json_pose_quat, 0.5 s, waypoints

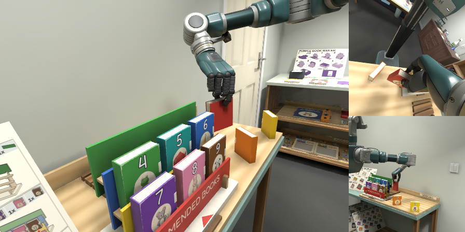R 448 -162 219, -2 -3 -100, -89 45 0, 8, tips 15 31 124, 15 63 125, 7 44 65, -9 41 57, -21 41 52. Base. Camera 219 344 373, 59 -74 -34, -79 -61 -5
{"arm": {"position": [0.448, -0.162, 0.219], "rotation": [0.019, 0.522, -0.853, 0.009], "gripper": 0.008, "thumb": [0.015, 0.031, 0.124], "index": [0.015, 0.063, 0.125], "middle": [0.007, 0.044, 0.065], "ring": [-0.009, 0.041, 0.057], "little": [-0.021, 0.041, 0.052]}, "base": [0.000, 0.000, 0.000]}

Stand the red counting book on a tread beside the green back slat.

{"arm": {"position": [0.438, -0.117, 0.310], "rotation": [0.021, 0.187, -0.982, 0.016], "gripper": 0.000, "thumb": [0.016, 0.041, 0.121], "index": [0.017, 0.053, 0.122], "middle": [0.007, 0.044, 0.063], "ring": [-0.010, 0.043, 0.056]}}
